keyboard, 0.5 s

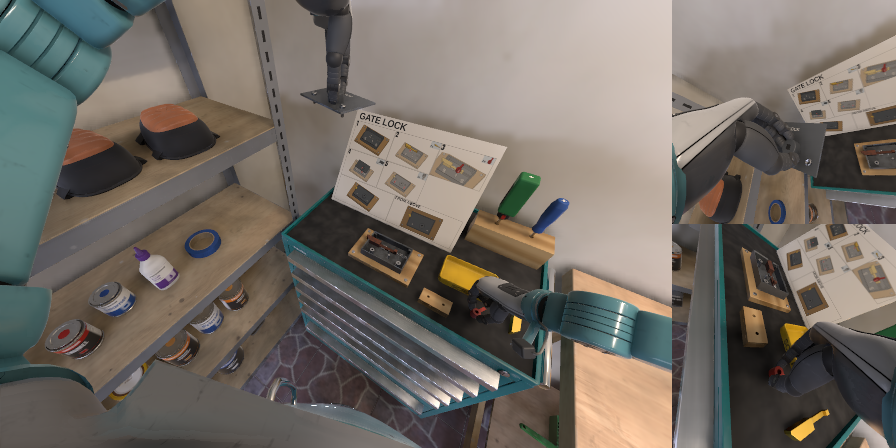R 320 516 217, 0 100 0, -21 0 98, 6, tips 15 31 124, 16 59 125, 6 45 64. L 0 118 403, 0 100 0, -8 0 -100, 18, tips 14 -29 124, 24 -62 125, 6 -61 125. Base. Camera 542, 0 73 69, 100 0 0

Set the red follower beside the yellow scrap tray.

R> f6 x6 thumb 0 -2 0 index -1 2 1 middle 0 -1 1 L> x15
